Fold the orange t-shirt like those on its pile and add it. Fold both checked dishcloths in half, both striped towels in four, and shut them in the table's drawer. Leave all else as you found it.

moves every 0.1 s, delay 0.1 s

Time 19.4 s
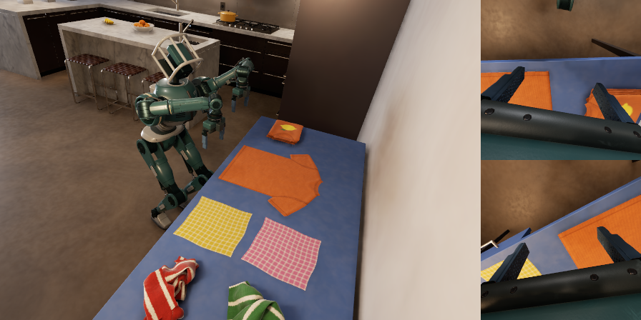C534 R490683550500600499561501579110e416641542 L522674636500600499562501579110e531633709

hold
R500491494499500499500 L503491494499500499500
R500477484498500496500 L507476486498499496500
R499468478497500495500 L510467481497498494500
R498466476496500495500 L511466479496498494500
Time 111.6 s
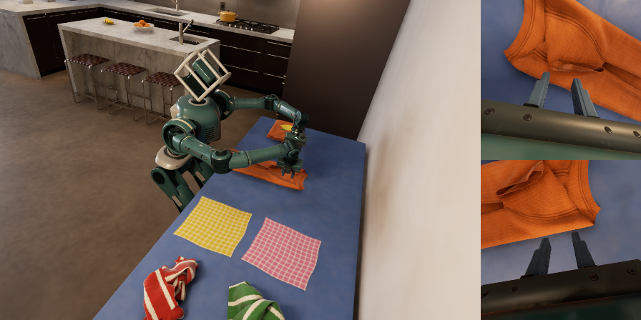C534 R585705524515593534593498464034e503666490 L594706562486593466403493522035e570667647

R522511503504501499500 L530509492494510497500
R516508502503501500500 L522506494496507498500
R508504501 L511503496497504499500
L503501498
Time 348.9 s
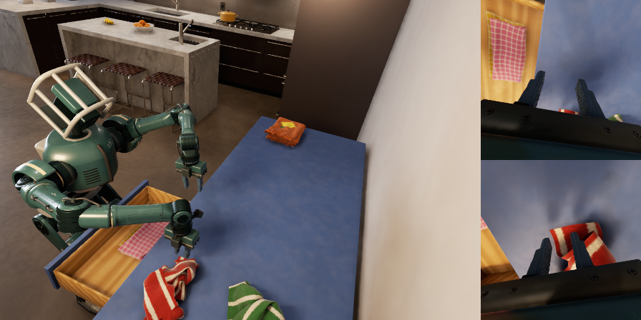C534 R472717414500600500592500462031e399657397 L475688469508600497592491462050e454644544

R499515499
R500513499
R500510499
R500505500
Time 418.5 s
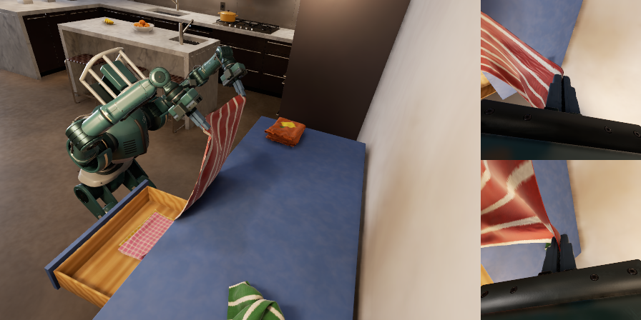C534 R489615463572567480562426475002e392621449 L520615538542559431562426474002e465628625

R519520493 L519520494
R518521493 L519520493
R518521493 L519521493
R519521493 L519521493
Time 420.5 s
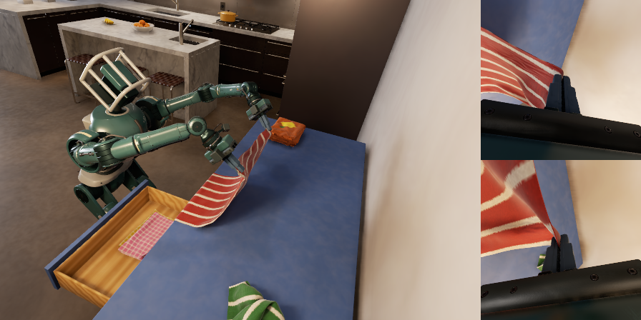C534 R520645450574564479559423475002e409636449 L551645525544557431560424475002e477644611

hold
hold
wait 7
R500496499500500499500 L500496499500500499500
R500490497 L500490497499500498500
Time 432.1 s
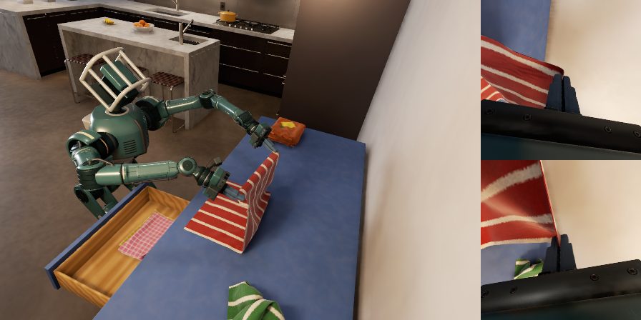C534 R524661430590534473532406487002e400649434 L561660505564530429531406487002e480650603

R530504486497501492500 L535505490498496492500
R525507488497501492500 L529507493498496492500
R518508491497501492500 L521509496498496493500
R509510494 L512511499
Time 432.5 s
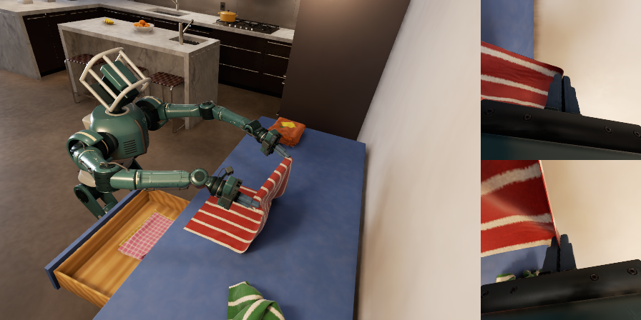C534 R537663425593523472521403491002e410655439 L574663499570521431520402492002e480659588

R502512497 L505514502
R499513498500500500500 L501516503
R497515498500500501500 L500517503501499501500
R497514498 L500515503501499502500
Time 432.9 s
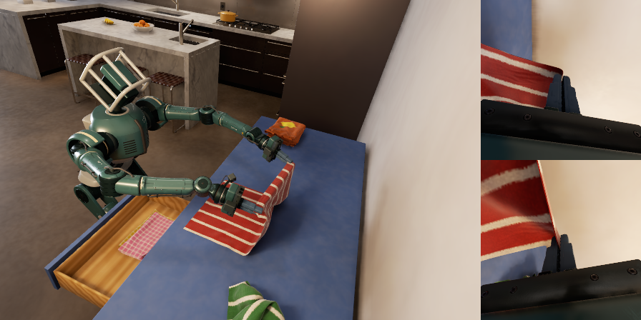C534 R539668424594519471518402493002e411660439 L576669499572517432517402493002e481663586

R497510499501501501500 L499511504
R497505499 L500507504
R498501498
hold
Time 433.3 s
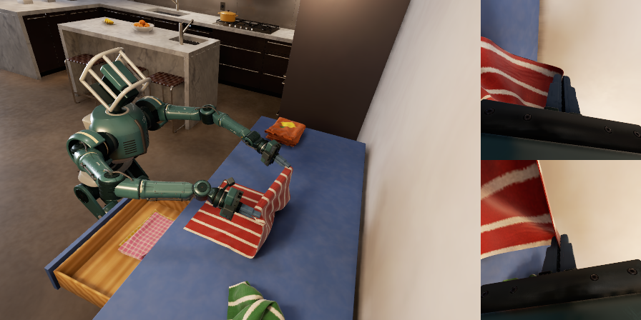C534 R538673424594521471519402492002e411662438 L575674499572519433519402492002e481663587

hold
hold
hold
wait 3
R494501499500500502500 L497499504500500502500
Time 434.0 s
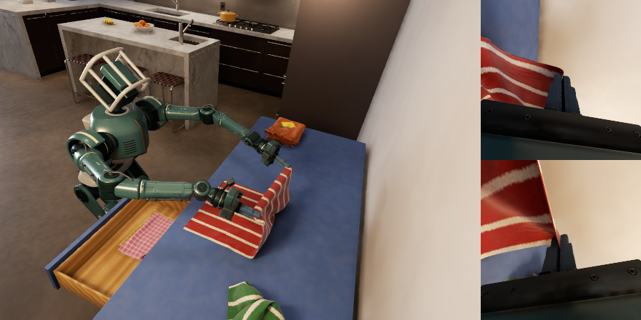C534 R538673424594521471519402492002e411662438 L575674499571519433519402492002e481663587

R489503501501500504500 L491501506501500504500e499486514
R484503504502501505500 L486502509502501505500e499482519
R481505505503501506500e486489491 L482504511502501506500e499486524
R477507507503500507500 L478506512502502508500e499489528
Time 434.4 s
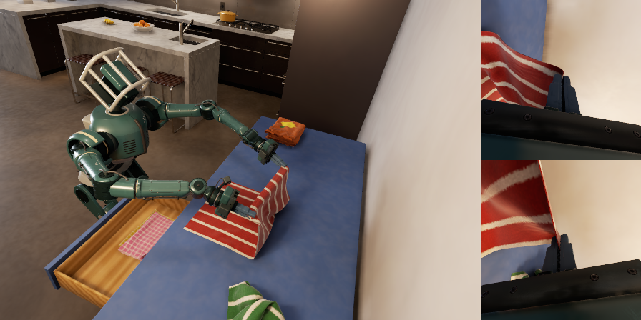C534 R533675426592527472525404490002e408661436 L570675501569524432524404490002e481659592

R473508508503500509500 L474506513502503509500e498489529
R471509508503501510500 L471506514502502510500e496487529
R470509509504500510500 L470508514503500510500
R469509510504500509500 L470509514504500510500
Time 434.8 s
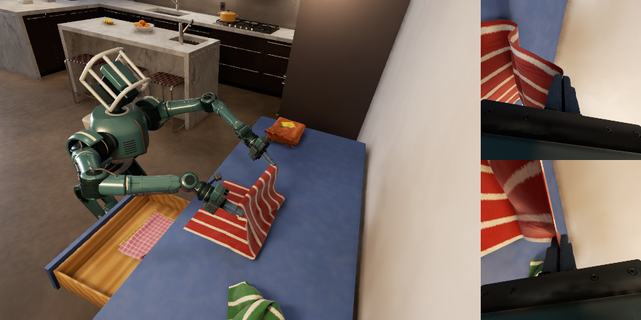C534 R522679431588539473537408485002e400656432 L558678506562535430536408486002e481654604

R468509510503500510500 L470510514504500510500
R469509510503501510500 L470510514504499510500
R470510510504501510500 L471511513504499510500
R472512509504500509500 L473512512504499509500e494493516
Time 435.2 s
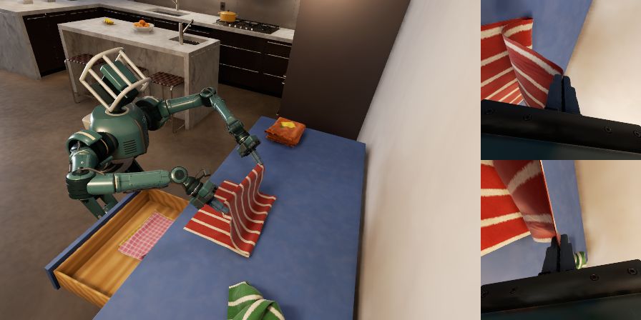C534 R509683436582552476549415480002e392654428 L545683512556548433548415480002e479651614

R474514508503500508500 L474514511503500508500e495494514
R476516507502500507500 L476517511503500507500
R477519508502500507500 L478521511503499507500
R479522507502501506500 L479523510502499506500
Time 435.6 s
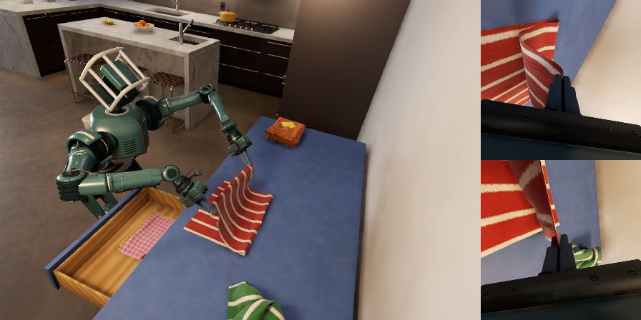C534 R498690440576562479557422477002e386654426 L534690516550557435557422476002e477649620

R481524505502501506500 L481523509502500506500
R484523504502500505500e494502498 L484522508502500505500
R487520504502500504500 L487521506502499504500e499502504
R490516503501500504500 L490517505502499503500
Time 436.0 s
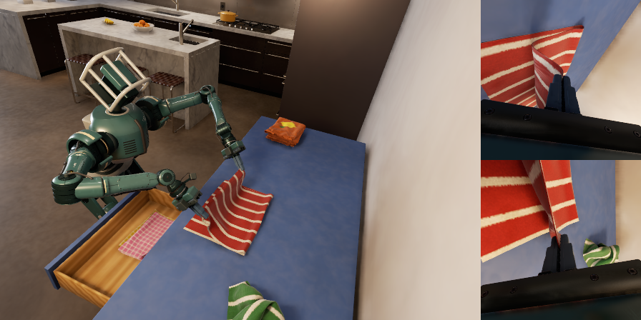C534 R491700443571568481563427474002e382656424 L526700519546562436563427474002e477651624

R492512501 L493511504502499503500
R495507501500500502500 L497507504
L500503502
L501501501500500500500
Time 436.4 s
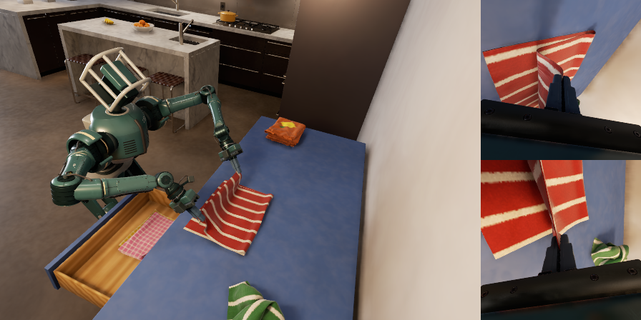C534 R488704444569570481565429473002e381657424 L523704521544564438565429473002e477652625

hold
hold
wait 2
R499504499 L499504502
R497508500 L498508503501499500500
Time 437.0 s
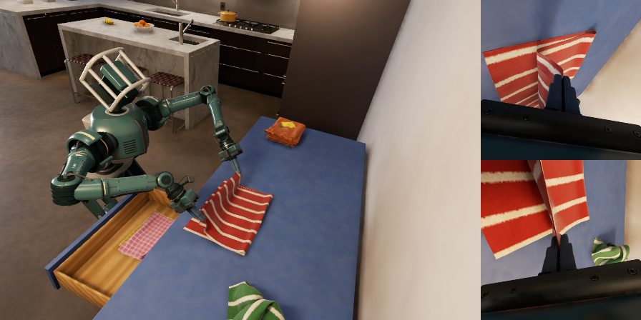C534 R488704444569570481565429473002e381657424 L523704521544564437565429473002e477652625

R495513501 L496513503
R493515502 L494516504502498500500e503516504
R492516502 L493516505502498499500e503521506
R491516502 L492516505e502521506
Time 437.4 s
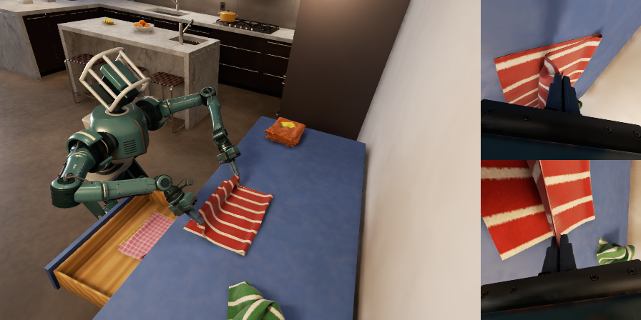C534 R486709445569570481565429474002e381659423 L521709521545565439565429473002e478656626

R490515503 L491515505501498499500e501521507
R489514503 L489514505501498499500e500521508
R487513503500501499500 L489513506501498499500e499519508
R487512503 L489512506501498499500e499520506
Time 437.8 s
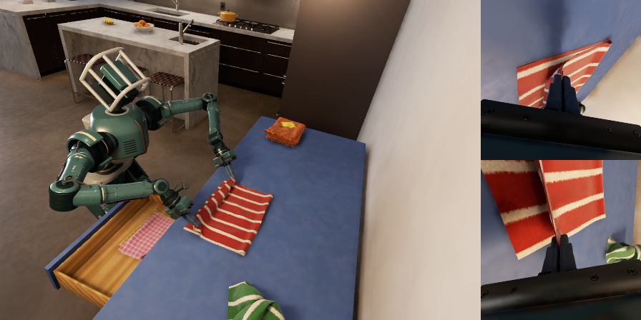C534 R482716447569570481565429473002e379662422 L517716523547565440565429473002e478665629

R489509503 L490509505501498499500e499517505
R492506502500500500500 L493506505501499499500e499511503
L496504503
R498501499
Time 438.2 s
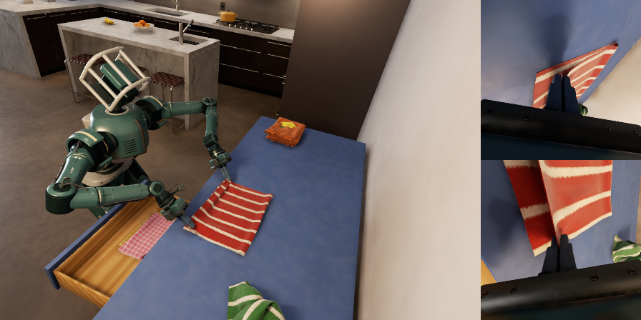C534 R478720449570569481564428473002e376664421 L513720526549565442564428474002e478672631

hold
hold
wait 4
R500500499
R500502499500500501500 L501501501501499502500
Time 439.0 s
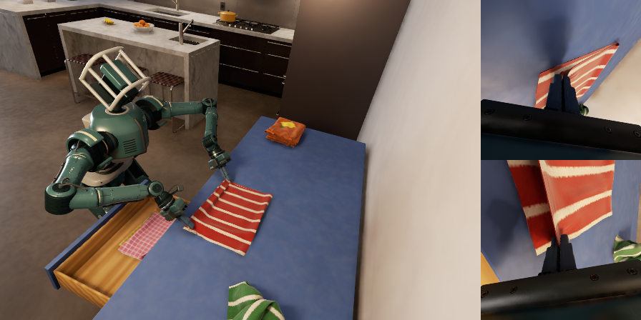C534 R477720449570569481564428473002e376664421 L512720526549565442564428474002e478673631

R500503499501500503500 L501503501502499503500e501503499
R500504499501500505500 L501504501502500504500
R500504499501500505500 L501504500502500505500e501505498
R500505499502500505500 L500504500502500505500e502502496
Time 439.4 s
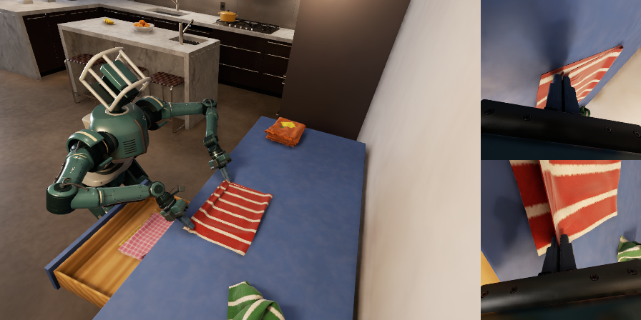C534 R477722449566573483568432472002e377664421 L513721526546568443567431472002e478674631

R500504499502501504500 L500505500502500504500
R500504499501501503500 L500504501502500503500
L500504501
hold
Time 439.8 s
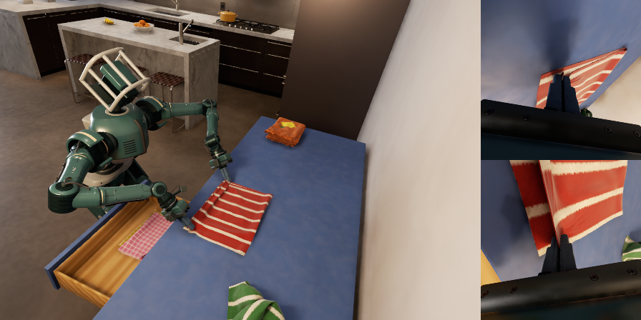C534 R477723449563576484570435471002e378664422 L512722526543571444570435471002e478674630

hold
R498504500 L497504501
R496504501 L494504503
R494504501 L491504504
R492504502 L488504505
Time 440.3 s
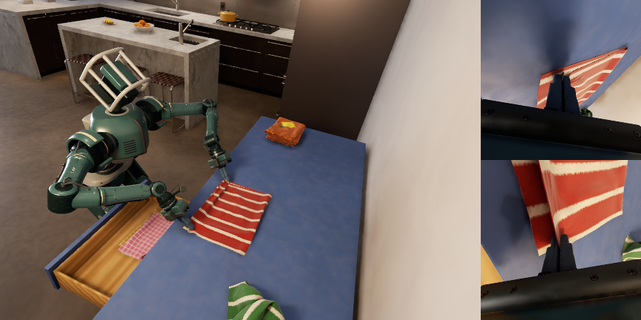C534 R477723449564575484570435471002e378664422 L511722526544571444570434471002e478674631

R491504502 L487504505
R490503503 L487504506
R491503503 L486504506
R491503503 L486504506
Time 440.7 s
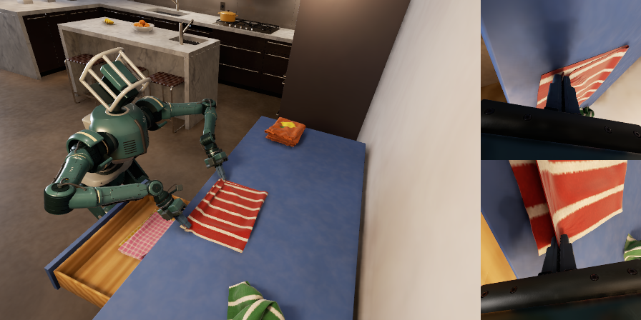C534 R473723451564575484570435471002e375664421 L506722528544571444570434471002e477675633

R491503502 L487504505
R492503502 L487504505
R493503502 L489504504e498506503
R495503501 L492504503e498508504
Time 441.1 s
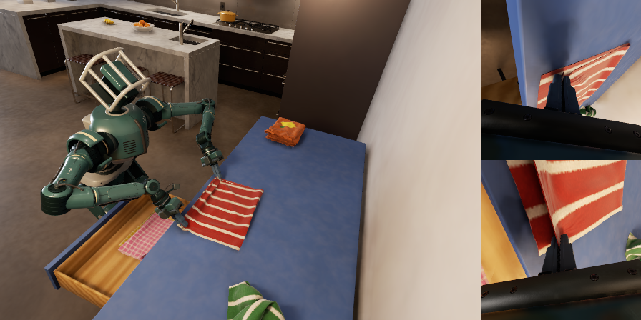C534 R470723452564575484570435471002e373665421 L500722531544571444570434471002e476675636

R497503500 L496504502
L498504501
hold
R499503500
R499503500500500502510 L499504501501500502510
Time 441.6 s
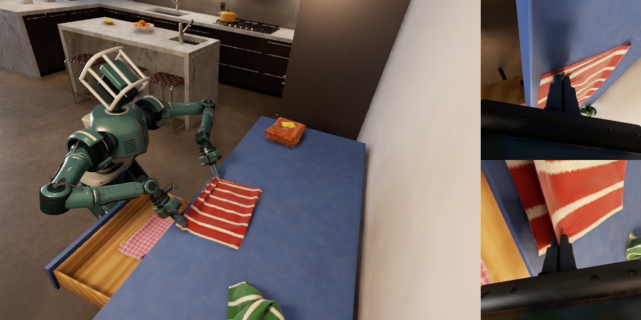C534 R469723452564575484570435471002e372664421 L499722531544571444570434471002e475677637

R499502500500500502507 L498502501502499502507
R499501500501500502511 L498501501502499502511
R498501500 L498501500502500502500
R499498500501500502514 L499499500502500502515
